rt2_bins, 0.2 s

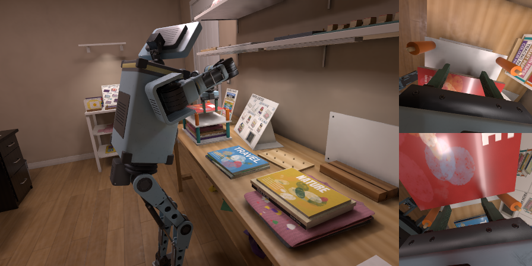R 427 97 210, -1 -5 -100, 98 -20 0, 70. L 487 385 211, 1 5 -100, 98 -20 0, 71. Base. Camera -335 -1131 535, 45 83 -31, 86 -50 -7

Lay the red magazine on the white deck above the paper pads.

0 128 128 104 128 128 128 93 128 128 104 128 128 128 92 128 128 128
